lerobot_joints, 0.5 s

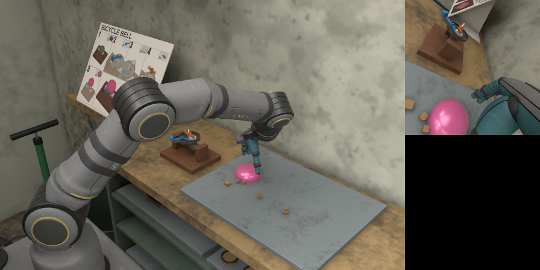R joints 40 36 31 81 21 59 -86, 545 -47 60, 0 0 -100, 49 87 0, 81, tips 12 -8 104, 17 85 105, 3 87 105. Torso joints 478. Base. Camera -153 -652 634, 58 66 -48, 74 -68 -3
{"j1.pos": 40.0, "j2.pos": 36.0, "j3.pos": 31.1, "j4.pos": 81.0, "j5.pos": 21.4, "j6.pos": 59.3, "j7.pos": -86.1, "grip.pos": 100, "thumb_x.pos": 12.2, "thumb_y.pos": -8.3, "thumb_z.pos": 103.6, "index_x.pos": 17.3, "index_y.pos": 85.5, "index_z.pos": 105.4, "middle_x.pos": 3.2, "middle_y.pos": 86.9, "middle_z.pos": 105.3, "t1.pos": 477.8, "forward.pos": 0.0, "left.pos": 0.0, "turn_left.pos": 0.0}

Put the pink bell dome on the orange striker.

{"j1.pos": 40.5, "j2.pos": 35.2, "j3.pos": 31.5, "j4.pos": 84.5, "j5.pos": 22.2, "j6.pos": 56.9, "j7.pos": -87.2, "grip.pos": 100, "thumb_x.pos": 12.3, "thumb_y.pos": -7.4, "thumb_z.pos": 104.0, "index_x.pos": 17.3, "index_y.pos": 86.0, "index_z.pos": 105.5, "middle_x.pos": 3.1, "middle_y.pos": 86.2, "middle_z.pos": 105.4, "t1.pos": 477.8, "forward.pos": 0.0, "left.pos": 0.0, "turn_left.pos": 0.0}
